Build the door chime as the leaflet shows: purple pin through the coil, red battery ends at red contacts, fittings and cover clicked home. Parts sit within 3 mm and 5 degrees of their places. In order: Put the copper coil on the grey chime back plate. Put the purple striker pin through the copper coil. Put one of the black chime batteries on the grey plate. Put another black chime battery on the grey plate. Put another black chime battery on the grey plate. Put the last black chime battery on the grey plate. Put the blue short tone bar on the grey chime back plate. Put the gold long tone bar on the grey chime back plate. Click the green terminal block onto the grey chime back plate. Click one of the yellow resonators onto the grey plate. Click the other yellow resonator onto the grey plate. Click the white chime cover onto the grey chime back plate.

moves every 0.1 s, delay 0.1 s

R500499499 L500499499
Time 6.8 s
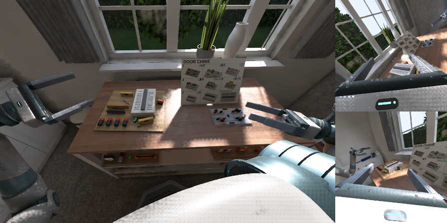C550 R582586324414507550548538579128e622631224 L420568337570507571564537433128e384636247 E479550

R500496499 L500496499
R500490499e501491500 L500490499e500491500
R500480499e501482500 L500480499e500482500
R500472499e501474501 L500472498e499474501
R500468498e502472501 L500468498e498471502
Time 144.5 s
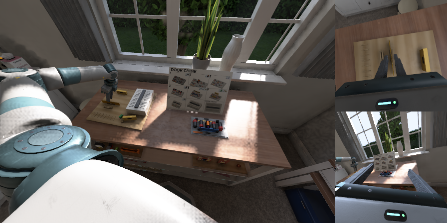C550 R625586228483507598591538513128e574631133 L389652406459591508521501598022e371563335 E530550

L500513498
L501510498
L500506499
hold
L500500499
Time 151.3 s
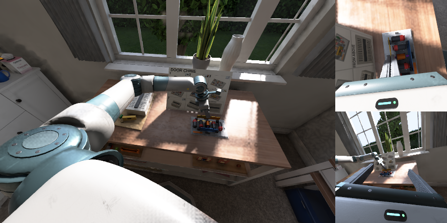C550 R625586227483507598591538513128e573631132 L568650363541591494486500401002e456587366 E530550

L498503500
L499503499
hold
hold
hold
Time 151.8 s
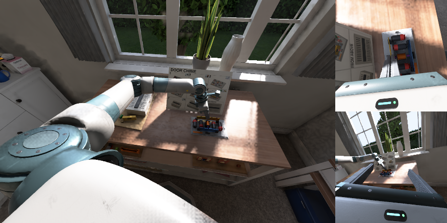C550 R625586227483507598591538513128e573631133 L569652363542591494486500401002e455588366 E530550

L498500498
L498499498
L498499500
L497499501
L497499500
L498500498
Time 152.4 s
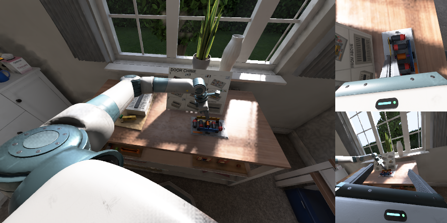C550 R625586227483507598591538513128e573631133 L568652363541591494486500401002e455588366 E530550

L500499499
L501499501
L501498499
L501498498
L501498499
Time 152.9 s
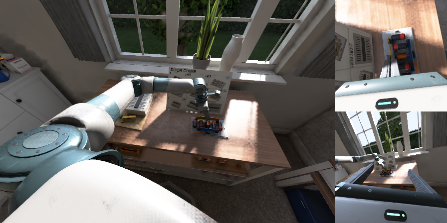C550 R625586227483507598591538513128e573631133 L568652363540591494486500401002e456588365 E530550

L502499500
L501499500
L500500499
hold
hold
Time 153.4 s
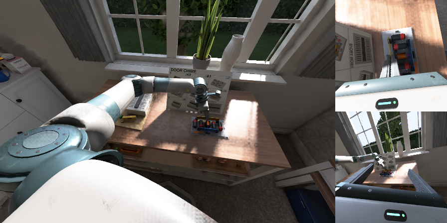C550 R625586227483507598591538513128e573631133 L568652363540591494486500401002e456588365 E530550

hold
hold
L500502499
L500505499
L500507499
L500507499
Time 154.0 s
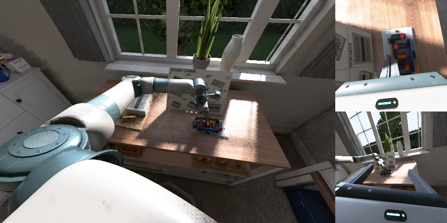C550 R625586227483507598591538513128e573631133 L568654363541591494486500401002e456589365 E530550

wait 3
L500500499
hold
hold
L500500499500500500514
L500500499500500500507
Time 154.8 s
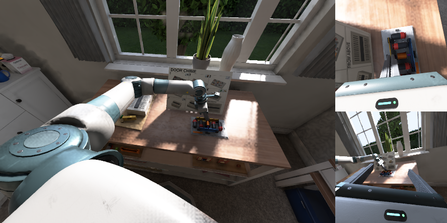C550 R625586227483507598591538513128e573631133 L568655363541591494486500401015e456590365 E530550

hold
hold
L499496500
L499489500
L494478500500498500500
L486468500498494502500
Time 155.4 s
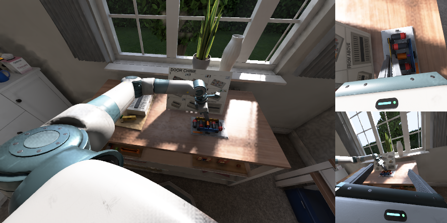C550 R625586227483507598591538513128e573631133 L568653363541591494486500401008e456589365 E530550

L470466501496487504500
L452472503493478507500
L438481504491471510500
L430485505491466511500
L428487504491465511538e454483500
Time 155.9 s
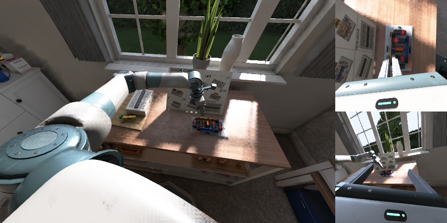C550 R625586227483507598591538513128e573631133 L552642364534594497513492401008e442582367 E530550

L427488503492464511500
L427489504493464510500
L427490504494463510500
L427491504495463510500
L427493504496463510500
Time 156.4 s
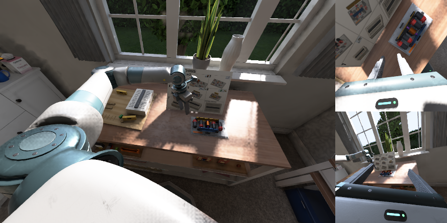C550 R625586227483507598591538513128e573631133 L522637367521598502563488423046e422576365 E530550

L427495504498463510500
L426497504499462509500
L426499503500462509500
L426500503501462508500
L427501504502463508500e456486478
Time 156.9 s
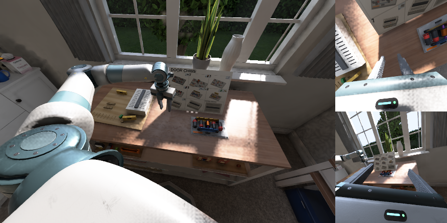C550 R625586227483507598591538513128e573631133 L492636369506600507595497468046e401572358 E530550

L427502504503463507500
L427502504504463507500
L427503503505462507500
L428503504507462507500
L428505503508463506500
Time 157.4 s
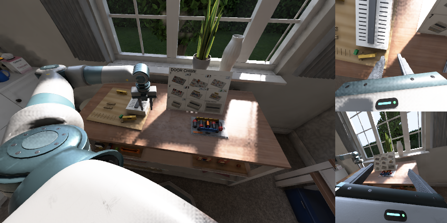C550 R625586228483507598591538513128e574631133 L461637371491599511597506522046e383566346 E530550

L428505504509463506500
L427505503510464505500
L430505503511465505500
L433505503511467504500
L443505503510472503500
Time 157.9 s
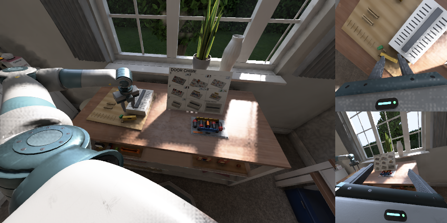C550 R625586228483507598591538513128e574631133 L432640373476596516572506569046e368560332 E530550

L455503502508478503500
L471502501506486502500
L485500500
L494500500502497501500
hold
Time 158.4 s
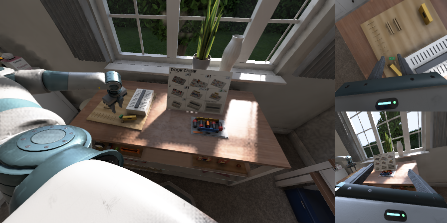C550 R625586228483507598591538513128e574631133 L417641374470593518552500586046e363557326 E530550

hold
hold
L500507499
L500516499
L500529500
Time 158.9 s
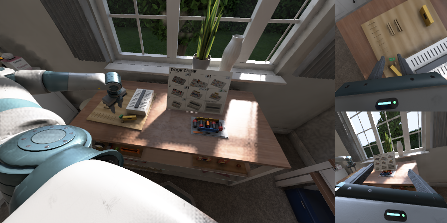C550 R625586228483507598591538513128e574631133 L416645374469593519551500586046e364558327 E530550

L500537501500501500500
L500538500
L500533500
L500524499
L500516499
